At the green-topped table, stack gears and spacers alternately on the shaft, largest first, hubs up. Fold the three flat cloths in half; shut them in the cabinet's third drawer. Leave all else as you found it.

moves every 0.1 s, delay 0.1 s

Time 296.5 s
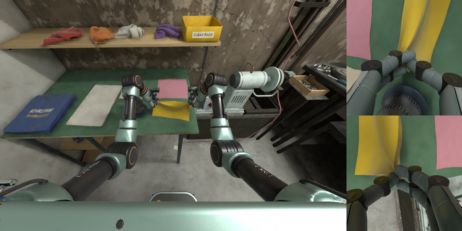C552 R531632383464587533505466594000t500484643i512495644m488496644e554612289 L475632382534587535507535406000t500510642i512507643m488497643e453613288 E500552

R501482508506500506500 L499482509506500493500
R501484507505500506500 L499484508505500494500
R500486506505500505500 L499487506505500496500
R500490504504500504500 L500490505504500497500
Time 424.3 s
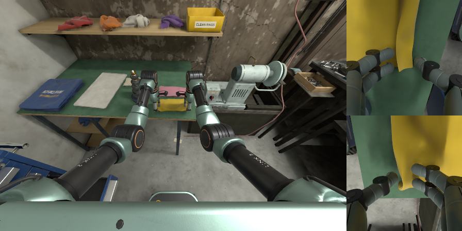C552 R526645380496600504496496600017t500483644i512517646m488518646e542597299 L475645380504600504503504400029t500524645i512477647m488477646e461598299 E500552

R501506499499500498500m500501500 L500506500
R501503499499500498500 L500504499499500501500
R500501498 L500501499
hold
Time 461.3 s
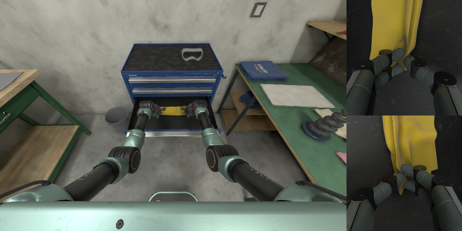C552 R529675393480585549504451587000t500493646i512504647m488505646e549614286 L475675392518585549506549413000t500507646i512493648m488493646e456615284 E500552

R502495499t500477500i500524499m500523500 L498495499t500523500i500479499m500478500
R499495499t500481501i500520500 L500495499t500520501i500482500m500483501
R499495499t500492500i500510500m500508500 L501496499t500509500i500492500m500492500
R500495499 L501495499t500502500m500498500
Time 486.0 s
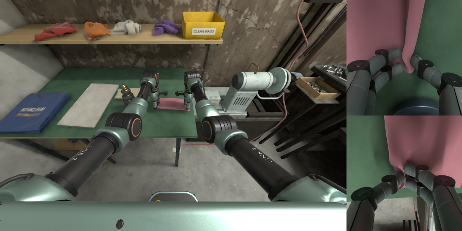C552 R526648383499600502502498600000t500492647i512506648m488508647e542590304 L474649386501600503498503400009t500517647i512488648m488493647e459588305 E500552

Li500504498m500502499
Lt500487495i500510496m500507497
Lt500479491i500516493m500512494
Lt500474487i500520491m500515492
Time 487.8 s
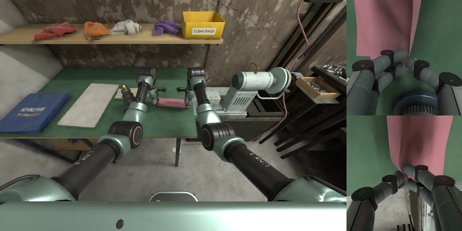C552 R526639385493599514503486599000t500492647i512505648m488507646e542597299 L474639387506599514498514401000t500510644i512497645m488499645e459596301 E500552

R502480504509500503500 L500480503509499496500
R502481504509499503500 L500479504509499496500
R503480506509500502500 L500481503509499497500
R502481505508500502500 L501480504509500497500
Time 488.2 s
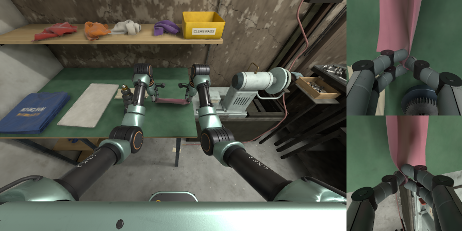C552 R527631387488595527503473596000t500492647i512504647m488506646e543601296 L474631389511596527501527404000t500510644i512497645m488499645e459600298 E500552

R502480505509500502500 L501480503508500497500
R502479505508500502500 L500479504508499498500
R502480504506499501500 L500480504507499499500
R502481505506500500500 L500481504506499499500
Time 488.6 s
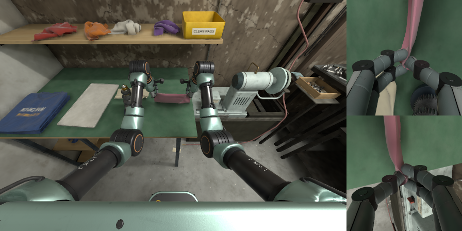C552 R527622390485591539504461592000t500492647i512504647m488506646e543603295 L474622391515591539503539408000t500510644i512497645m488499645e460602296 E500552

R501482505506500500500 L500482503505499499500
R500485503505500500500 L500484503505500499500
R501487502504500501500 L500487502504500499500
R501490502503500501500 L500490501503500500500
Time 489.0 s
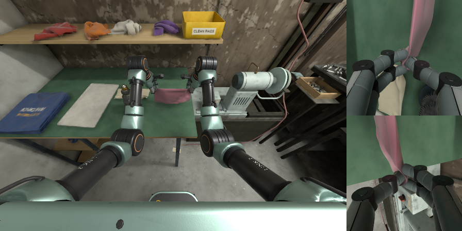C552 R528615393484587546504454589000t500492647i512504647m488506646e542602296 L474615393515587546504546411000t500510644i512497645m488499645e460602296 E500552

R501492502503500500500 L500493501502500500500
L500496500
hold
L500498499
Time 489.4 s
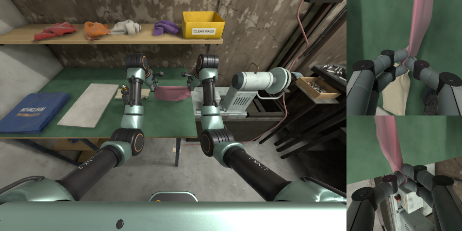C552 R528612394484585549504451587000t500492647i512504647m488506646e542602296 L474612394516586549504549413000t500510644i512497645m488499645e460602297 E500552

hold
hold
hold
hold
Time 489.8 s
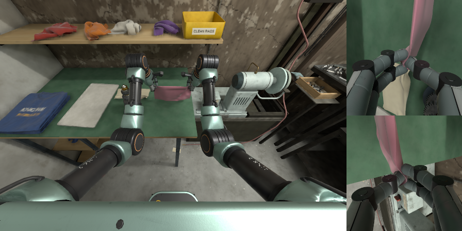C552 R528612394484585549504451587000t500492647i512504647m488506646e542602296 L474612394516586549504549413000t500510644i512497645m488499645e460601297 E500552

R500499498
hold
hold
hold
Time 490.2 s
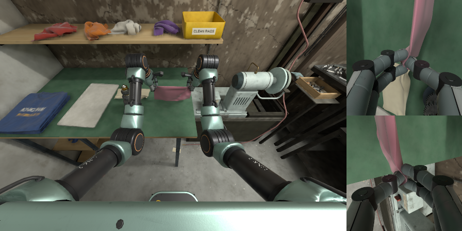C552 R528612394484585549504451587000t500492647i512504647m488506646e542602296 L474612394516586549504549413000t500510644i512497645m488499645e460601297 E500552

hold
hold
hold
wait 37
B495498500
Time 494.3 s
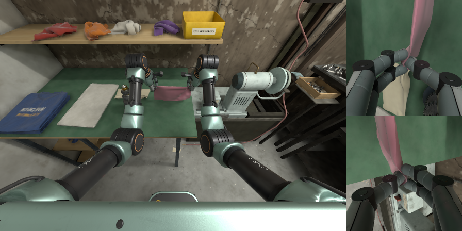C552 R528612394484585549504451587000t500492647i512504647m488506646e542602296 L474612394516586549504549413000t500510644i512497645m488499645e460601297 E500552

B484493500
L501498496501500500500 B472488500
B461483500
L502495495 B452480500
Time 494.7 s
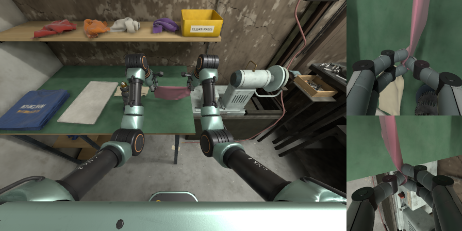C552 R528612393484586549504451587000t500492647i512504647m488506646e542602296 L475612393516586549505549413000t500510644i512497645m488499645e460602297 E500552

B446477500
B446477500
B446477500
B450479500
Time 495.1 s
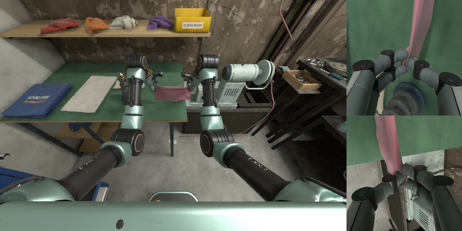C552 R528612394484585549504451587000t500492647i512504647m488506646e541602299 L474612394516586549504549413000t500510644i512497645m488499645e459602300 E500552

B458482500
R500499500 B468486500
B480491500
hold
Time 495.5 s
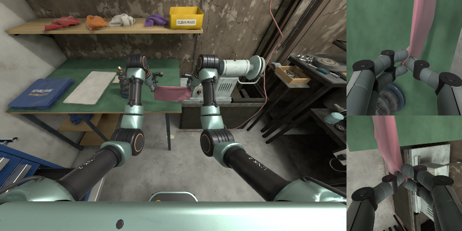C551 R528611395484585550504450587000t500492647i512504647m488506646e541602299 L474611395516585550504550413000t500510644i512497645m488499645e459602299 E500552

B499500503
B499501509
B496500516
B494500523
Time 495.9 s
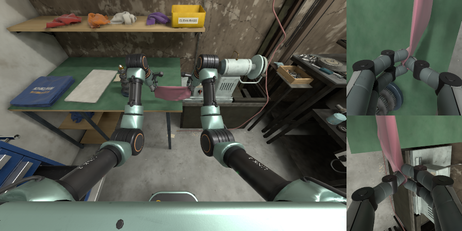C552 R528613394484586549504451587000t500492647i512504647m488506646e543601295 L474612394516586549504549413000t500510644i512497645m488499645e461601296 E500552

B492500529
B491500535
B490499542
B489499548
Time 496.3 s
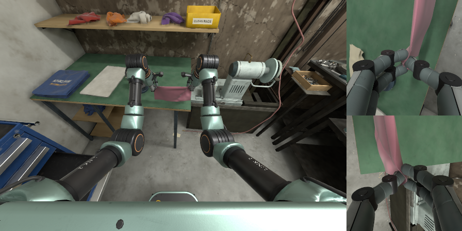C552 R528612394484585549504451587000t500492647i512503647m488506646e544602296 L474612394516586549504549413000t500510644i512497645m488499645e462602298 E500552

B487500553
B485500558
B485499562
B484499567
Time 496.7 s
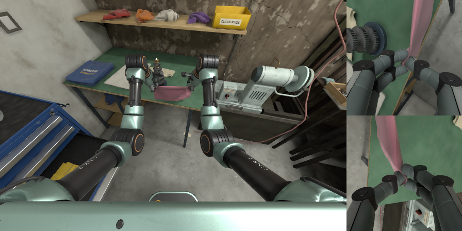C552 R528612394484585549504451587000t500493647i512503647m488506646e544602295 L474612394516586549504549413000t500510644i512497645m488499645e462602298 E500552

B483499572
B482499573
B481499576
B481499579
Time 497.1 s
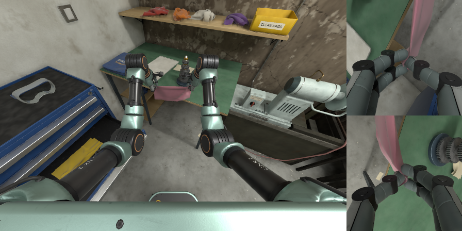C552 R528612394484586549504451587000t500493647i512503647m488506646e545602295 L474612394516586549504549413000t500509644i512497645m488499645e463602298 E500552

B480499582
Ri500483491 B480499582
B480499582
B479498585
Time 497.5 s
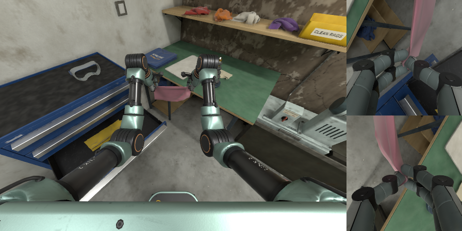C552 R528612394484585549504451587000t500493647i512503647m488506646e545602295 L474612394516586549504549413000t500509644i512497645m488499645e463602299 E500552

B480498582
B481499581
B481499581
B481499579
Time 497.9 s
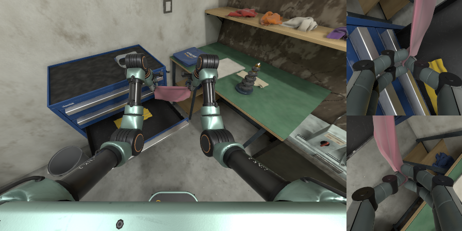C552 R528612394484585549504451587000t500493647i512503647m488506646e545602295 L474612394516586549504549413000t500509644i512497645m488499645e463602299 E500552

B482499574
B482499573
B483499567
B484499563
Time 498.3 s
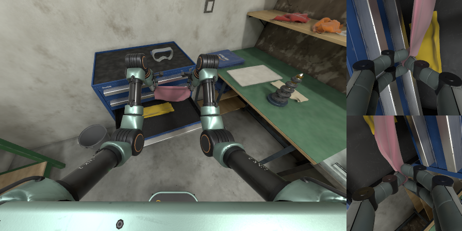C552 R528612394484585549504451587000t500493647i512503647m488506646e545602296 L474612394516586549504549413000t500509644i512497645m488499645e463602298 E500552

B485499561
B487500556
B488500549
B489500545
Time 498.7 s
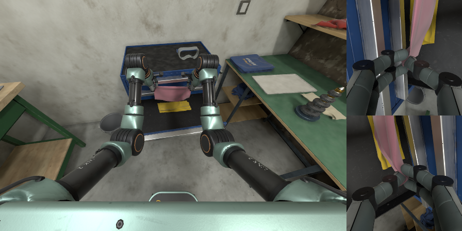C552 R528612394484585549504451587000t500493647i512503647m488506646e544602296 L474612394516586549504549413000t500509644i512497645m488499645e462602298 E500552

B491500539
B493500532
B494499526
B495500520
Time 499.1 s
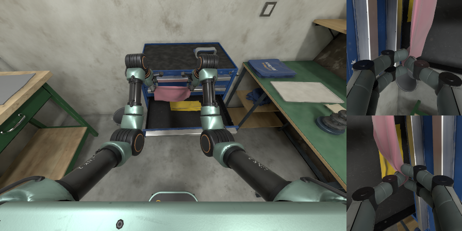C552 R528612394484585549504451587000t500493647i512503647m488506646e543602296 L474612394516586549504549413000t500509644i512497645m488499645e461602297 E500552

B497500512
B498500506
hold
hold
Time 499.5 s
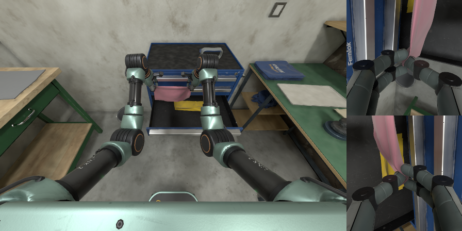C552 R528612394484585549504451587000t500493647i512503647m488506646e543602296 L474612394516586549504549413000t500509644i512497645m488499645e461602297 E500552

hold
hold
hold
hold
